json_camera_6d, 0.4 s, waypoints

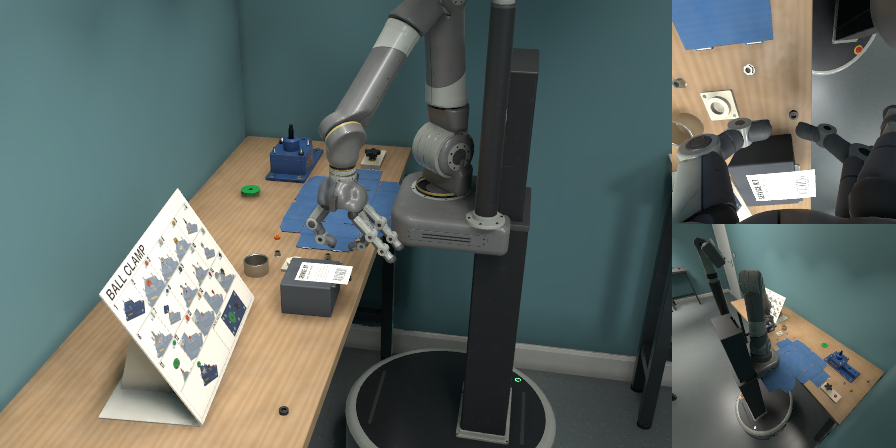R 15 53 1830, 0 89 46, 93 16 -32, 29, tips 0 -27 158, 30 124 157, 0 25 160, -30 125 157. Base. Camera 953, -1 -89 -45
{"arm": {"position": [0.015, 0.053, 1.830], "rotation": [0.357, -0.430, 0.830, 0.934, 0.162, -0.318], "gripper": 0.029, "thumb": [0.000, -0.027, 0.158], "index": [0.030, 0.124, 0.157], "middle": [0.000, 0.025, 0.160], "ring": [-0.030, 0.125, 0.157]}, "base": [0.000, 0.000, 0.000]}

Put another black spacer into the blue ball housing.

{"arm": {"position": [0.031, 0.077, 1.816], "rotation": [0.276, -0.441, 0.854, 0.961, 0.116, -0.250], "gripper": 0.029, "thumb": [0.000, -0.028, 0.158], "index": [0.030, 0.124, 0.157], "middle": [0.000, 0.025, 0.160], "ring": [-0.030, 0.125, 0.157]}, "base": [0.000, 0.000, 0.000]}
